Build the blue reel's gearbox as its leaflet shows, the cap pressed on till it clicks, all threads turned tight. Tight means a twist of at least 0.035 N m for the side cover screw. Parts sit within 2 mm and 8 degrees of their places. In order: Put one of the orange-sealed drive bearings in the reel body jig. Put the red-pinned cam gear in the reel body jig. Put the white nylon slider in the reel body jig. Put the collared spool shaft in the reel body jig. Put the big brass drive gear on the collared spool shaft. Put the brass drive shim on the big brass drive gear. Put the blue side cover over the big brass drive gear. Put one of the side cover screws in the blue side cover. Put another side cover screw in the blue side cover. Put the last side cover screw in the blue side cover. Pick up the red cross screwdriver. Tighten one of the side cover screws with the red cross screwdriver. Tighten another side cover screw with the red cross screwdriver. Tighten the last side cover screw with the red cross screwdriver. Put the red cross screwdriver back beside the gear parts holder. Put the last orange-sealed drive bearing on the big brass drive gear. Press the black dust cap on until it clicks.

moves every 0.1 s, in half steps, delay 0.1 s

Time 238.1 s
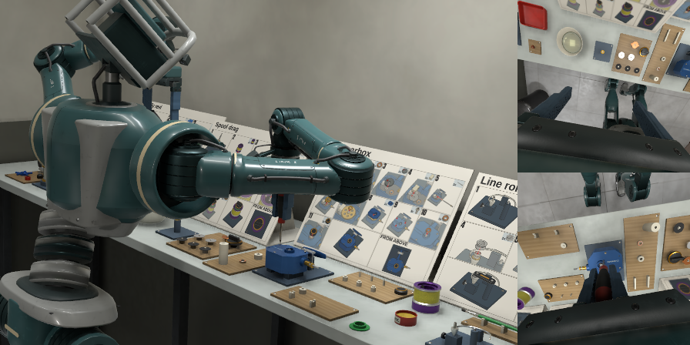C512 R519622698499600502422498563021e546583629 L441577760500600501565500424110e372549772

R519496502500404500500
R519498502500406500500
R519498502500406500500
R519500502501406498500e502488496
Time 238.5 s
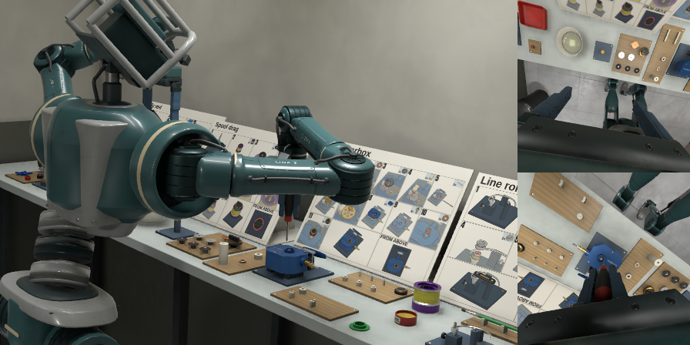C512 R522621698499600501400499497021e546583628 L441577760500600500565500424110e372549772

R517500502501406498500e500478496
R517502502500404500500e500482496
R519502502500404500500
R519504502500404500500
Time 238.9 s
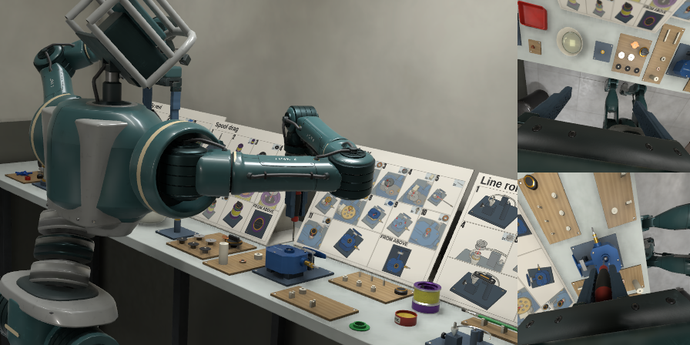C512 R526621698499600501426500432021e546580627 L441577760500600500565500424110e372549772

R517506502501406498500
R517508502501406498500
R516508503501406498500
R514510503500404500500
